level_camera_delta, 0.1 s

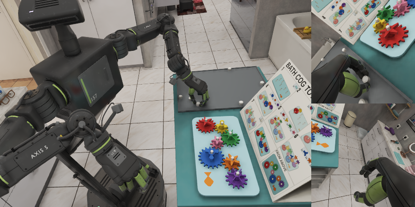R -133 556 335, -1 100 0, 82 1 -58, 45, tips 15 17 124, 24 76 125, 7 77 125, -10 40 66, -22 39 59. L 118 713 823, -1 100 1, -92 -1 40, 15, tips 15 -31 124, 24 -61 126, 6 -61 125, -10 -40 66, -21 -39 60. Base. Camera 738, -8 64 76, 99 12 0

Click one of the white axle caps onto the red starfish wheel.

R500500500500500500501t500499499i500500500m500501500r500500500l500500500 L500495499500500500485t501491497i499507498m500506498r500500497l501500497 B500500500
